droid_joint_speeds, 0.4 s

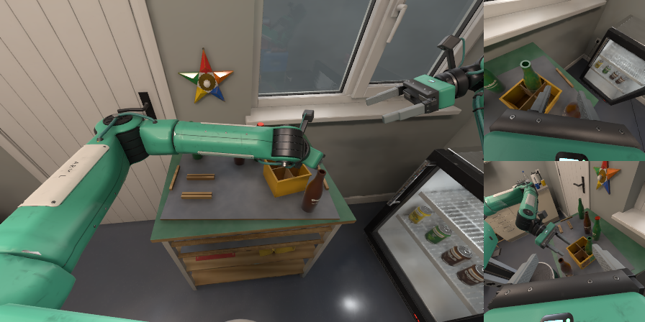R joints 61 45 -21 83 -65 99 -42, 627 -304 399, 3 87 -49, 99 -9 -11, 110. L joints 87 12 -91 102 -136 59 62, 610 -165 235, 58 -51 -63, -65 -76 1, 53. Torso joints 637. Camera 139 6 633, 73 7 -68, 10 -100 0

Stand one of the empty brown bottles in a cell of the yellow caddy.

[0.00, 0.00, 0.00, 0.00, 0.00, 0.00, 0.00, 0.00, -0.03, -0.08, -0.01, 0.23, -0.09, 0.18, 0.17, 0.51, 0.002]
